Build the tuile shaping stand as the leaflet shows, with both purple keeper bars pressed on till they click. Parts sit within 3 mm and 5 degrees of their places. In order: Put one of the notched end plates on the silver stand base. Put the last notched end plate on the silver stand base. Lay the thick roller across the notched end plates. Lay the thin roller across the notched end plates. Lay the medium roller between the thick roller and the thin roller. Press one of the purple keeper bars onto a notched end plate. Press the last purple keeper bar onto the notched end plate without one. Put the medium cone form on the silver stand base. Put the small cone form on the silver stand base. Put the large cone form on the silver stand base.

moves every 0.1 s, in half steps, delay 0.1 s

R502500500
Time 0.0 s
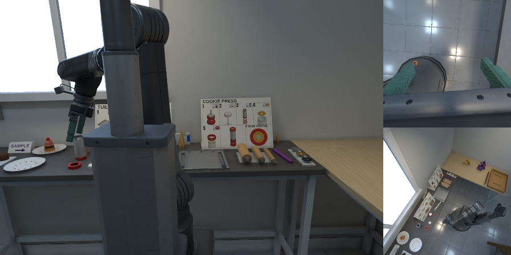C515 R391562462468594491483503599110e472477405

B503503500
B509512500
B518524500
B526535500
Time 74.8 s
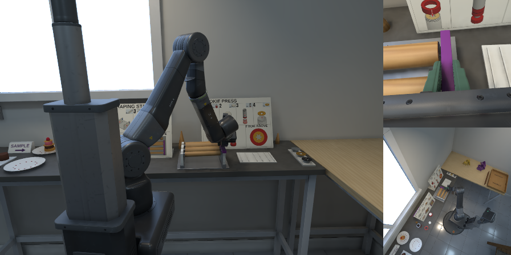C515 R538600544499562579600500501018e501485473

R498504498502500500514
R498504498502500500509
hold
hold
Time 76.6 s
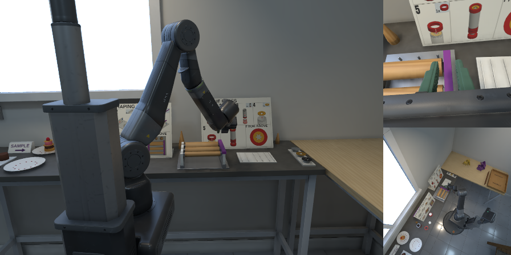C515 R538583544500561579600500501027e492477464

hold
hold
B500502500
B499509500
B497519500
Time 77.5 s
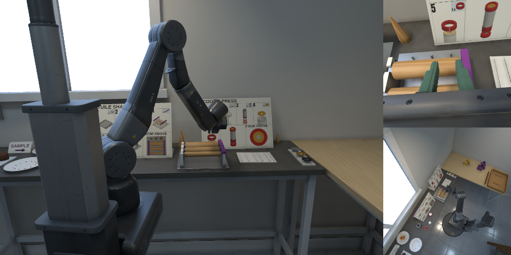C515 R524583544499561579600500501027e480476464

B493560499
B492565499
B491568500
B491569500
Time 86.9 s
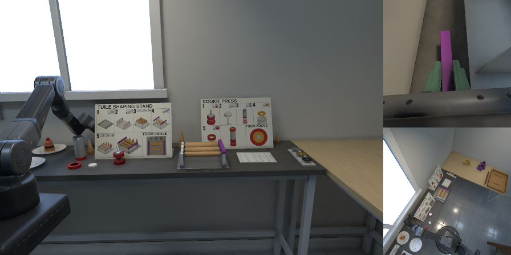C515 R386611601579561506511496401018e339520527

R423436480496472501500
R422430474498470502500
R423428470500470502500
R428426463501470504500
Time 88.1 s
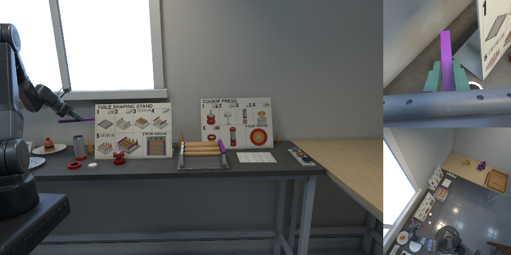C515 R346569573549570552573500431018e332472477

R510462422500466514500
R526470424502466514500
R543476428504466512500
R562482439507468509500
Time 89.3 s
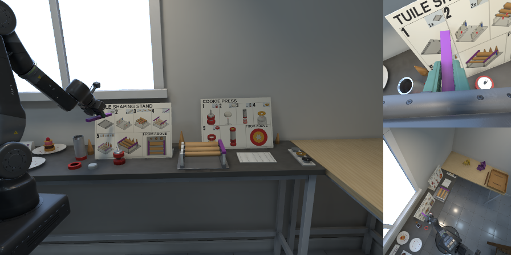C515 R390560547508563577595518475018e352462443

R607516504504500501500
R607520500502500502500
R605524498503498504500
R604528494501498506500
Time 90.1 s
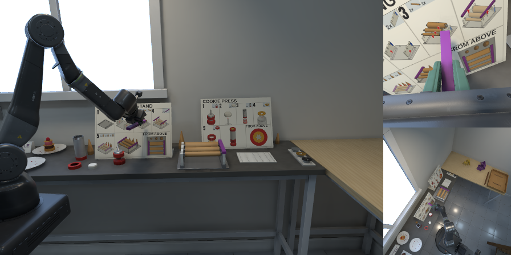C515 R435571546502562578595524478018e381470459

R597540485499494504500
R595540483499494504500
R595542483498492502500
R593544485498492500500
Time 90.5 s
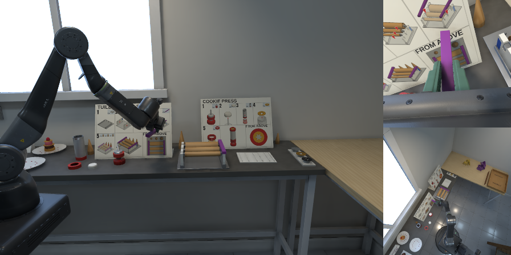C515 R456580543496563578595527482018e400480461

R593544487498490500500
R590542494500490498500
R583540499501488496500
R570534507501488494500
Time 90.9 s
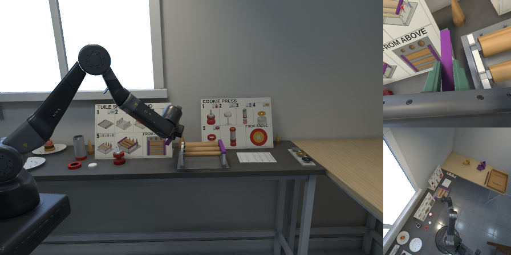C515 R476590541491564576596527490018e418493462

R556524513501488492500
R538518515503490494500
R524512515503492494500
R511506509
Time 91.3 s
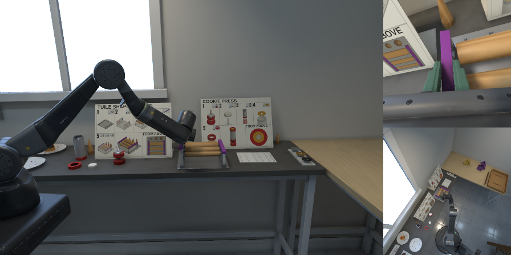C515 R487596544487563576597523498018e428505464

hold
hold
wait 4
R496498501
hold
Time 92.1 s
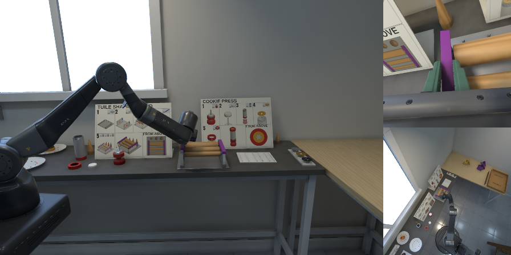C515 R488596544487563576598521499018e430508465

hold
hold
R498504498
R500512498
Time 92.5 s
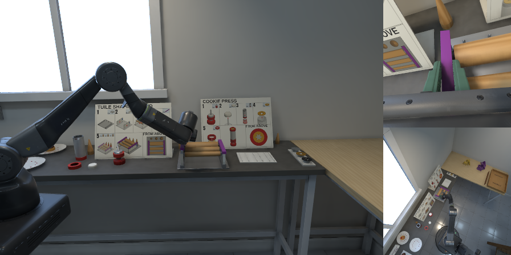C515 R488596545487563576598521499018e429507465

R500514498
R498508498
R494500497
R492498497
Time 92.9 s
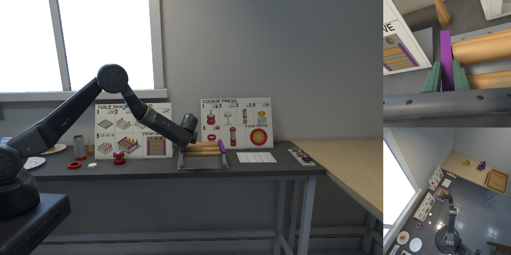C515 R488599545487563576598521499018e430509465

R492498499
R490498499
R492500499500498486500
R494502499502498471500
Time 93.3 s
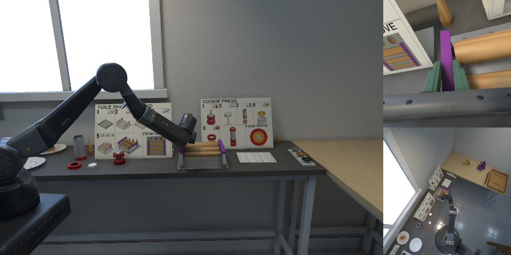C515 R487599545488563576598520499018e430508465

R496500497502498469500
R497500494499498474500
R499500492
R501498492501500496500
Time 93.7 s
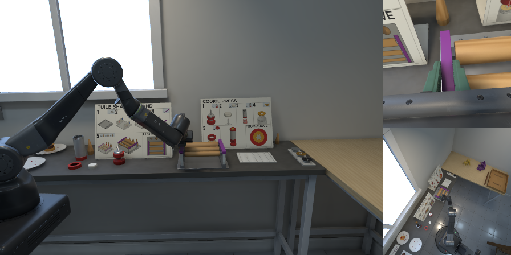C515 R487600544500565576600500501018e426504466

R501500494504500499500
R499500496504500499500
R497500496504500499500
hold
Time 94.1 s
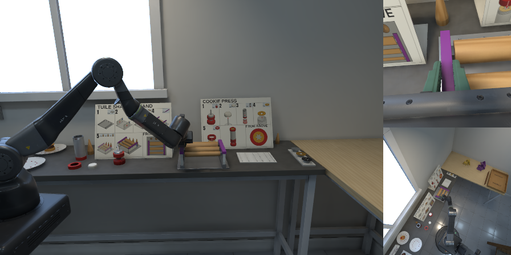C515 R487600543500563578600499501018e426504466

R498500498502500500500
R498502500
R498506500
R498510500
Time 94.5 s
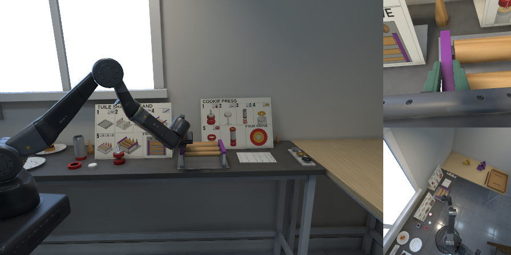C515 R487600543500561579600499501018e427504466

hold
hold
R496502499
R496496499
R496492499
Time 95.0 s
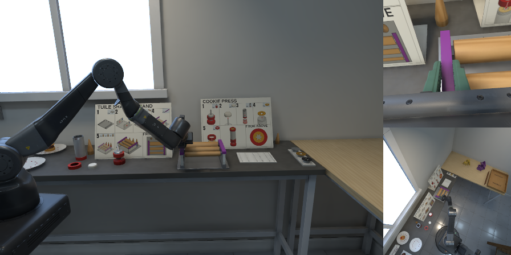C515 R487601544500561579600499501018e427505466

R496488499
hold
R498490498
R498492498
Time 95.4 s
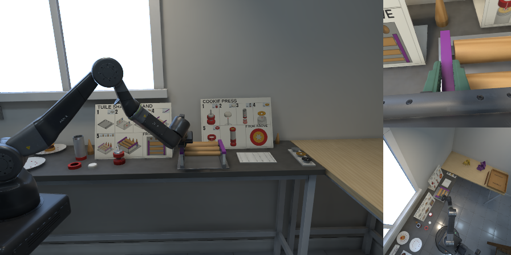C515 R487600544500562579600499500018e426504466

hold
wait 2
R498500498
hold
hold
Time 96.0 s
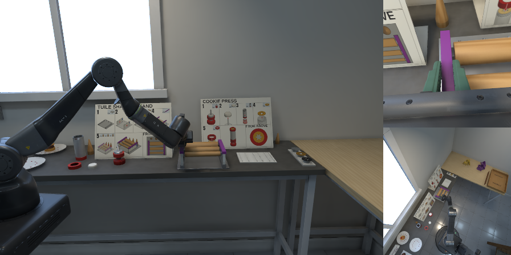C515 R487599544500562579600499501018e426504465

hold
R498494498
R498488498500500502500
R498484500501500506500
R500486500499500510500
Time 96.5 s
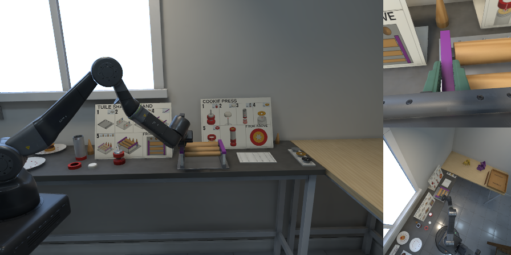C515 R487598544500562579600500501018e426503465

R502490500496500515500
R502492502495500521500
R502494502497500523500
R502496502497500523500
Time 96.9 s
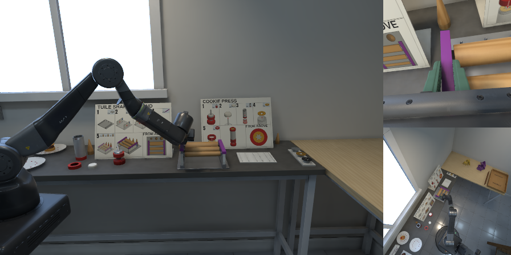C515 R488596544493563577599511500018e427505465

R500496500498500514500
hold
hold
hold
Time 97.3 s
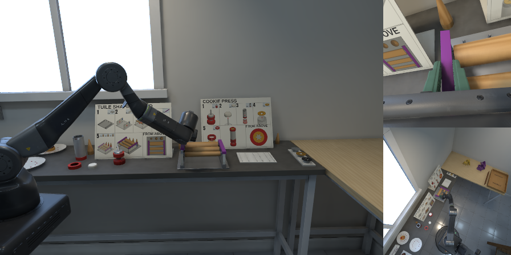C515 R488596544486563576598521500018e430508464

hold
hold
hold
R498496500
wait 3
R498502498500502500500
R498506498
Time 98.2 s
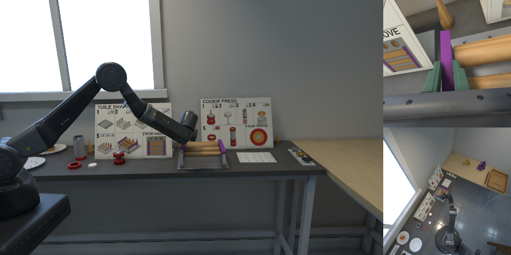C515 R488596545486563577598521500018e430508464

R498510498
R500512498
R500510498
R498504498
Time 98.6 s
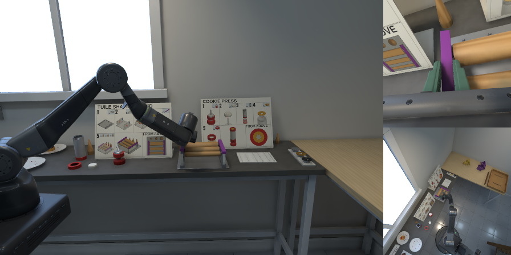C515 R488598545487563577598521499018e430509465

R494500499
R492498499
R492498497
R492498497500500498500
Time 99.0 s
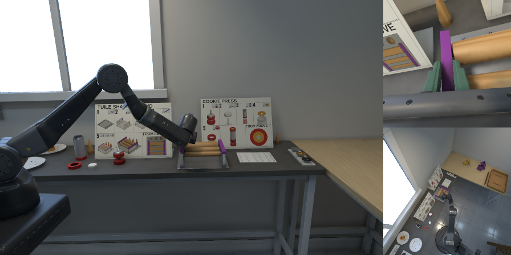C515 R488599545487563577598521499018e430509465

R492500499500498486500
R492502499500498472500
R496500497500500470500
R497500494500500474500
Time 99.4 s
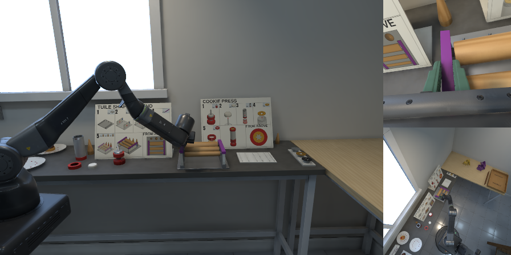C515 R487600545493564577599511500018e428506465

R499500492
R501498492501500494500
R501500494502500498500
R499502496504500499500
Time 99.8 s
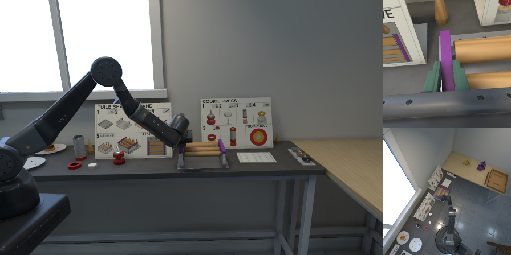C515 R487600543501564577600499500018e426503466

R497500496504500501500
R497500496
R498500498502500500500
R498502500
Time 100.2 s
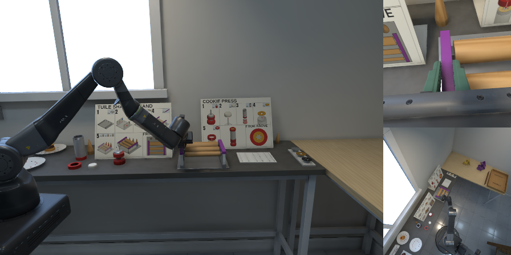C515 R487600543500562579600499500018e426504466

R498508500
R496512501
hold
hold
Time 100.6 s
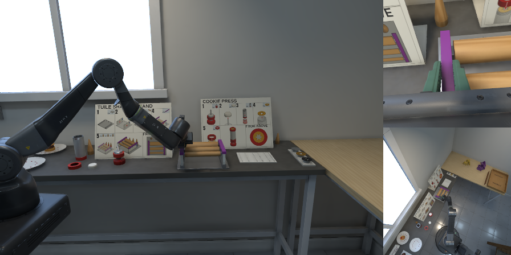C515 R487601544501561579600499500018e427505466

R498504498
R498498498
R496492499
R496488499
hold
